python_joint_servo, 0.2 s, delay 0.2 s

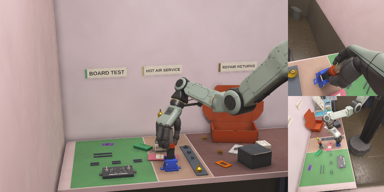R joints -2 41 54 37 -102 -99, 663 138 119, 0 0 -100, -29 96 0, 42, tips 19 25 149, 31 86 150, 8 87 150, -13 49 80. Torso joints 745. Camera -679 993 733, 85 -46 -24, -48 -88 -2
arm.servo_j([-0.040, 0.710, 0.947, 0.642, -1.788, -1.722])
arm.gripper.move(0.042)
arm.move_thumb(0.019, 0.025, 0.149)
arm.move_index(0.031, 0.086, 0.150)
arm.move_middle(0.008, 0.087, 0.150)
arm.move_ring(-0.013, 0.049, 0.080)
torso.move(0.745)

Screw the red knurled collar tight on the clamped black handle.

arm.servo_j([-0.051, 0.771, 0.834, 0.621, -1.824, -1.859])
arm.gripper.move(0.032)
arm.move_thumb(0.020, 0.027, 0.149)
arm.move_index(0.031, 0.078, 0.150)
arm.move_middle(0.008, 0.079, 0.150)
arm.move_ring(-0.013, 0.048, 0.079)
